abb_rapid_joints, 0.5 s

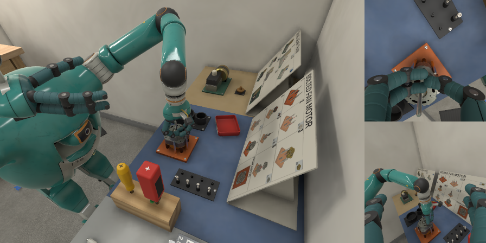R joints 91 77 -1 142 83 -55 144, 385 -54 1213, 53 84 -9, 83 -54 -16, 126, tips 0 -75 146, 12 74 147, -12 74 147. L joints 143 68 -103 111 -67 77 -64, 471 141 905, 0 0 -100, -66 -75 1, 0, tips 0 6 129, 12 -4 130, -12 -4 130. Torso joints 350. Base. Camera 697 -286 1387, -33 68 -66, 92 39 -6
T_ROB_R: MoveAbsJ [90.7,77.4,-0.9,142.3,83.4,-54.6,144.3], vmax, fine, tool0;
T_ROB_R: g_MoveTo 126.1;
T_ROB_R: Set_thumb [0.0,-74.9,145.6];
T_ROB_R: Set_index [11.5,73.6,146.7];
T_ROB_R: Set_middle [-11.5,73.6,146.7];
T_ROB_L: MoveAbsJ [143.1,67.6,-102.5,111.3,-67.0,76.7,-64.0], vmax, fine, tool0;
T_ROB_L: g_MoveTo 0.0;
T_ROB_L: Set_thumb [0.0,6.4,128.8];
T_ROB_L: Set_index [11.5,-4.4,129.9];
T_ROB_L: Set_middle [-11.5,-4.1,129.8];
Set_torso [349.6];
Set_base [0.0,0.0,0.0];

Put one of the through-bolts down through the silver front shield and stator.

T_ROB_R: MoveAbsJ [91.1,77.4,-1.0,142.2,83.5,-54.7,144.3], vmax, fine, tool0;
T_ROB_L: MoveAbsJ [139.4,48.7,-102.4,97.4,-67.3,72.5,-60.2], vmax, fine, tool0;
T_ROB_L: g_MoveTo 16.2;
T_ROB_L: Set_thumb [0.0,17.1,129.5];
T_ROB_L: Set_index [11.5,-16.4,130.9];
T_ROB_L: Set_middle [-11.5,-16.1,130.8];
Set_torso [348.6];
Set_base [-0.1,-0.1,0.0];
